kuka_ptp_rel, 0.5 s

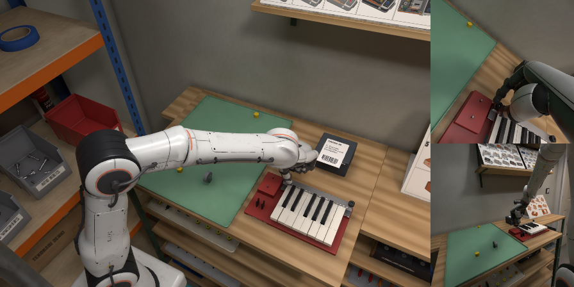R joints 36 11 108 22 40 -65, 577 -278 946, -3 -1 -100, 100 -8 -3, 0, tips 7 56 177, 34 75 178, 9 63 99, -14 58 88, -31 57 80. Torso joints 443. Base. Camera -86 -450 1801, 58 38 -71, 47 -88 -9

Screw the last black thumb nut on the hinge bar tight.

SET_thumb({thumb_x 5.5, thumb_y -1.1, thumb_z -2.9})
SET_index({index_x -5.4, index_y 2.1, index_z -0.9})
